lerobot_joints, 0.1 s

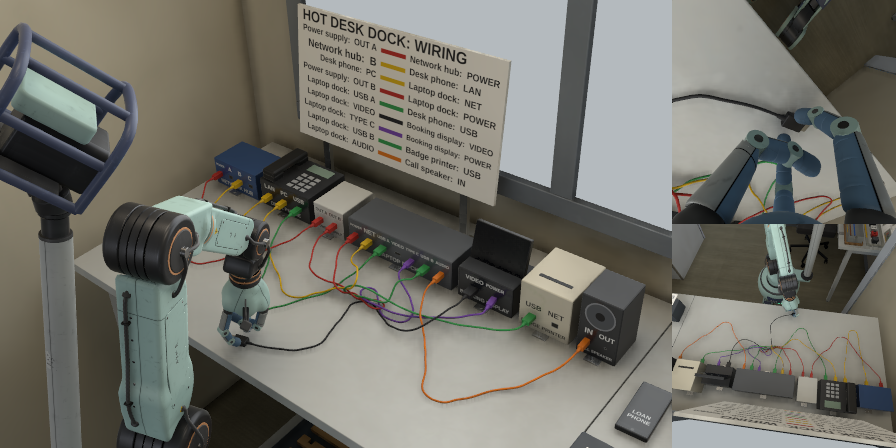R joints -21 -13 131 3 48 -87, 282 129 28, -3 12 -99, -27 96 12, 33, tips 0 28 102, 20 11 147, -20 11 146. Torso joints 41. Base. Camera -504 -883 1179, 59 56 -58, 65 -76 -7
{"j1.pos": -21.2, "j2.pos": -13.2, "j3.pos": 131.0, "j4.pos": 2.5, "j5.pos": 48.4, "j6.pos": -86.8, "grip.pos": 23, "thumb_x.pos": 0.0, "thumb_y.pos": 28.2, "thumb_z.pos": 101.9, "index_x.pos": 19.6, "index_y.pos": 11.3, "index_z.pos": 146.7, "middle_x.pos": -19.9, "middle_y.pos": 11.4, "middle_z.pos": 146.5, "t1.pos": 41.4, "forward.pos": 0.0, "left.pos": 0.0, "turn_left.pos": 0.0}

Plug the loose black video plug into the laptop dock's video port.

{"j1.pos": -21.2, "j2.pos": -12.8, "j3.pos": 131.0, "j4.pos": 2.5, "j5.pos": 48.1, "j6.pos": -86.9, "grip.pos": 23, "thumb_x.pos": 0.0, "thumb_y.pos": 28.2, "thumb_z.pos": 101.9, "index_x.pos": 19.6, "index_y.pos": 11.1, "index_z.pos": 146.7, "middle_x.pos": -19.8, "middle_y.pos": 11.2, "middle_z.pos": 146.5, "t1.pos": 41.3, "forward.pos": 0.0, "left.pos": 0.0, "turn_left.pos": 0.0}
